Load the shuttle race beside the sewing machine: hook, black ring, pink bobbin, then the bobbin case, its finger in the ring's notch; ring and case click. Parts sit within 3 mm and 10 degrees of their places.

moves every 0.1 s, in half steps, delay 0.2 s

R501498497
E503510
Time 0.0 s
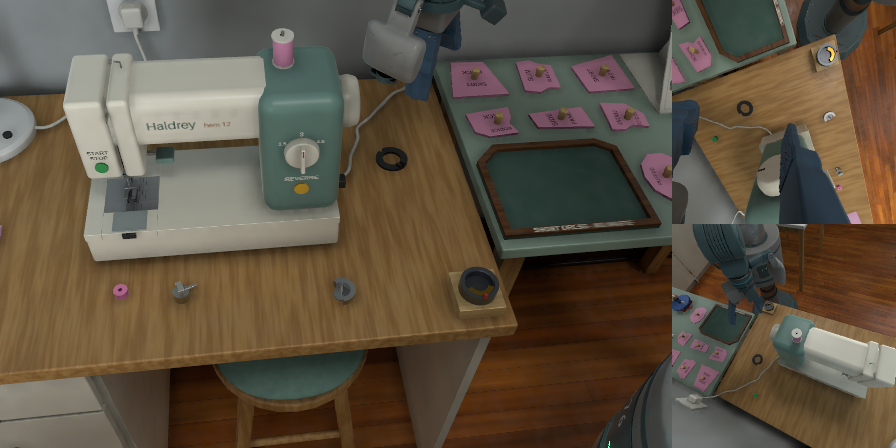C550 R532639428500600500453500412090e588533363

E509535
R501496497 E517564
E523583
E522579
E515555
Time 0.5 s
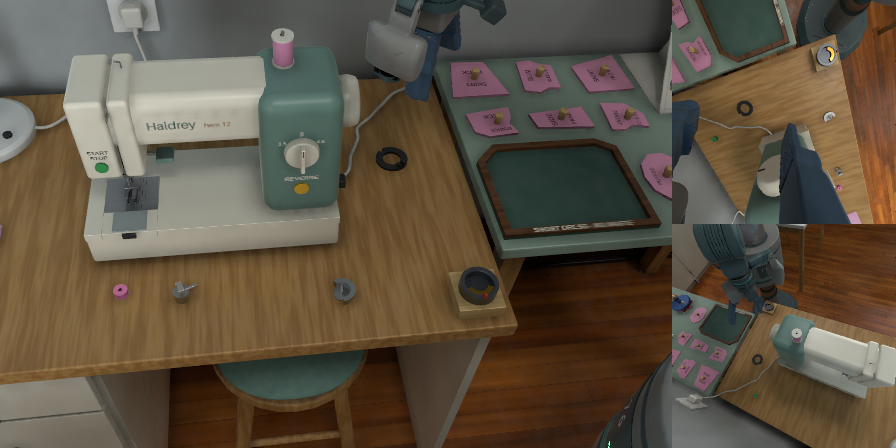C550 R532639428500600500453500412090e588533363

hold
hold
hold
hold
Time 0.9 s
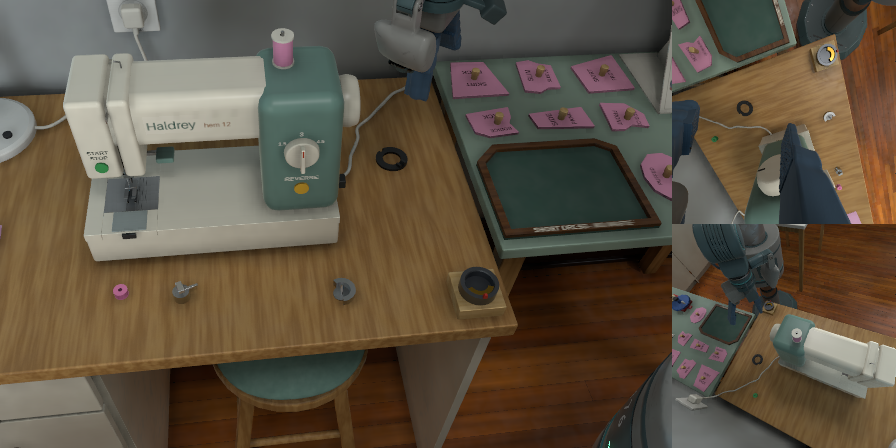C550 R532639428500600500453500412090e588533363

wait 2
R501498497
R501506497e496512502
R501522497e496526502
R501538497e496540502
R501550497e496548505
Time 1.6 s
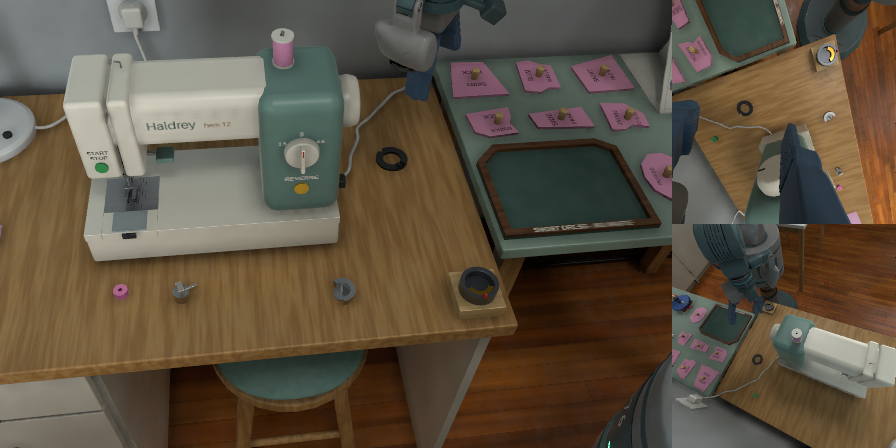C550 R532640428500600500453500412090e588535363

R501548497e496548505
R503544496e497546504
R501538497e496544502
R501538497e496544502
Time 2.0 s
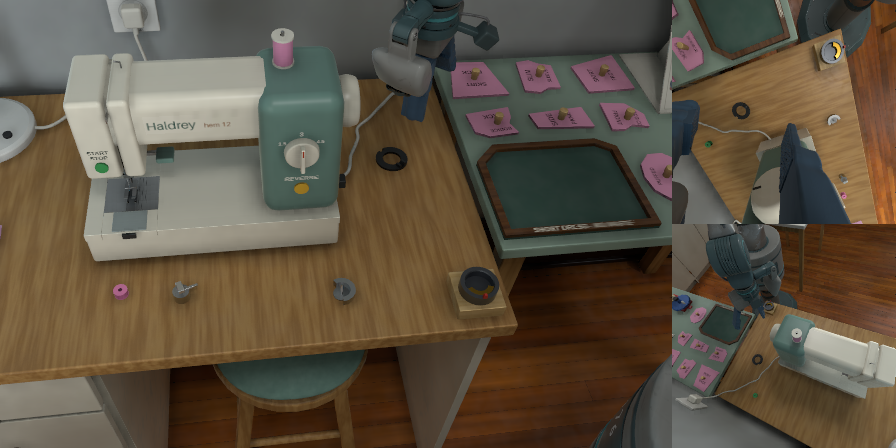C550 R532651428500600500453500412090e587544364

R501536497e496544502
R501534497e498544501
R501524497e501542497
R501510497
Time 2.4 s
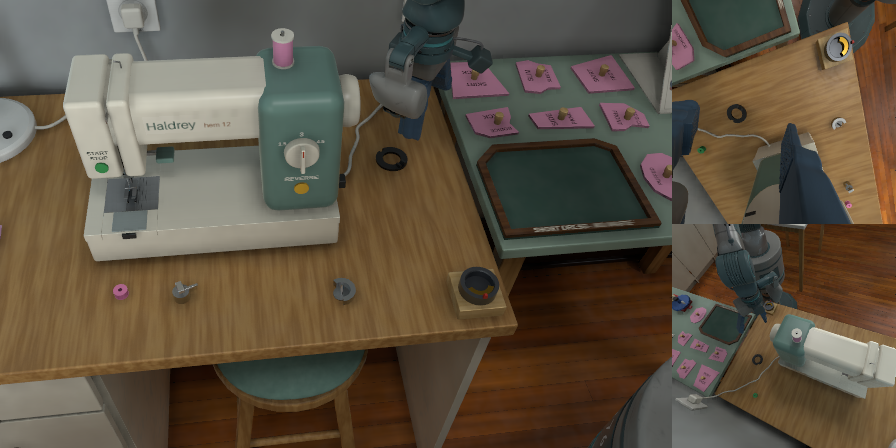C550 R532659428500600500453500412090e587552364

hold
hold
hold
hold
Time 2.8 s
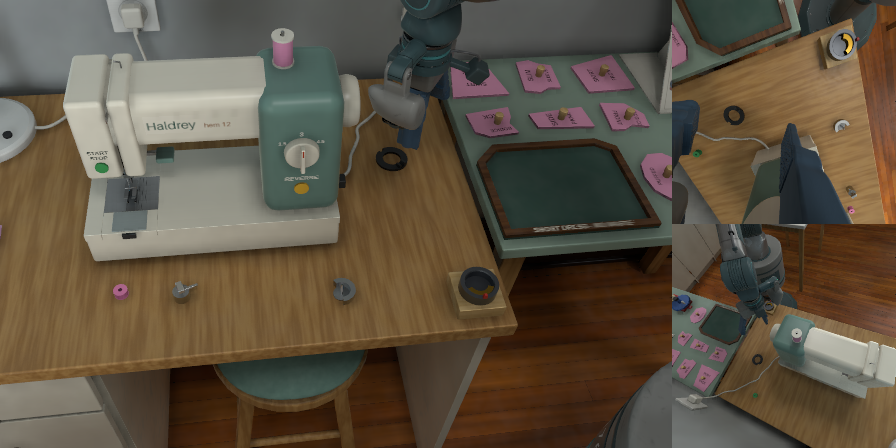C550 R532661428500600500453500412090e588555363

R494504489505496504500
R490512481512490510500
R483522468518484513500
R478528460521480516500
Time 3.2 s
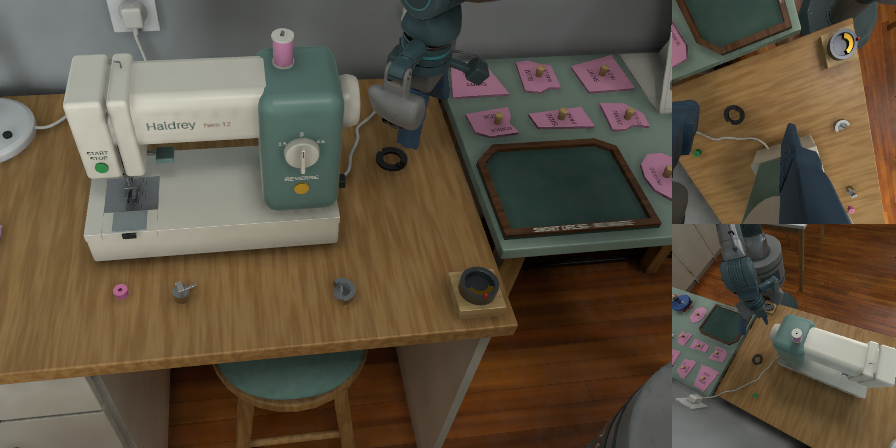C550 R531663427498600502455501411090e588554361

R475530450522476519500
R477530444523472519489
R485532440520468514500
R490536436517466510476
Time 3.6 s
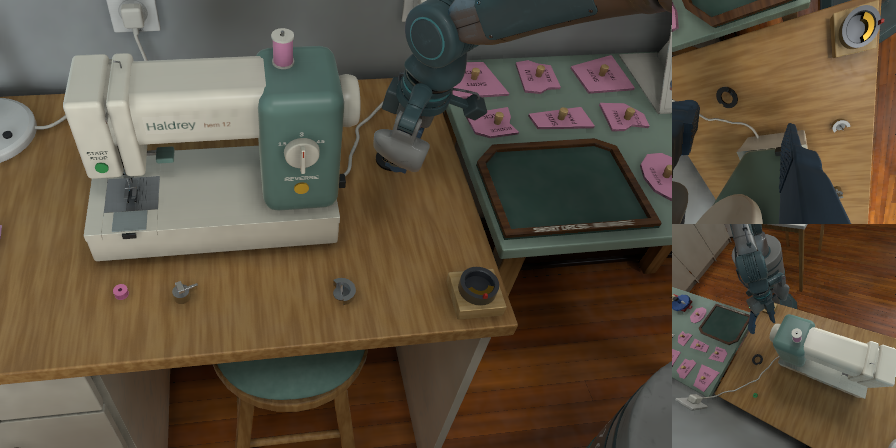C550 R527669418486598515468510406090e591549353

R496538433513464503500
R500536431508462497481
R497534434501464492500
R488536438494464490496
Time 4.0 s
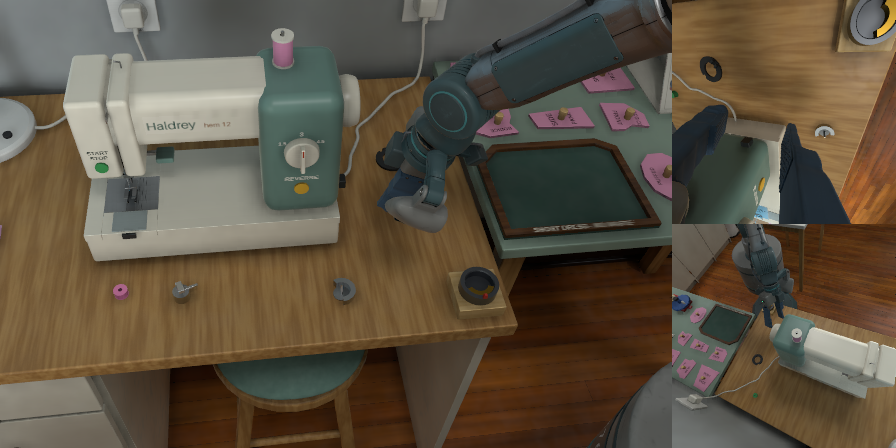C550 R525676407477595522489519403066e591547349

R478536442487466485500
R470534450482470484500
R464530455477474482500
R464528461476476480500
